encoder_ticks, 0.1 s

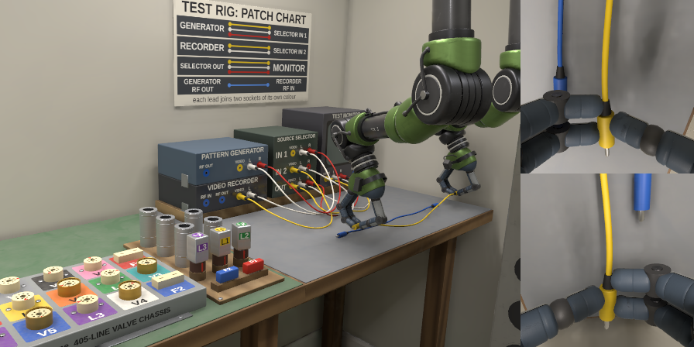R joints 38 -16 94 -23 -107 -33, 227 -390 33, 5 -7 -100, 100 -7 5, 4, tips 0 -11 126, 12 11 129, -12 11 130. L joints -27 -17 95 12 -110 25, 263 114 34, 11 3 -99, -99 7 -11, 4, tips 0 10 126, 12 -11 129, -12 -11 130. Torso joints 757. Base. Camera -328 1110 413, 66 -72 -21, -73 -68 3
2475,1867,3115,1787,828,1674,4,0,-11,126,12,11,129,-12,11,130,1739,1859,3129,2186,796,2333,4,0,10,126,12,-11,129,-12,-11,130,757,0,0,2048

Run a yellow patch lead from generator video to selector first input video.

2416,1865,3139,1785,806,1667,0,0,-3,121,12,4,125,-12,2,125,1749,1843,3164,2148,800,2261,0,0,3,121,12,-5,126,-12,-3,125,758,0,0,2048
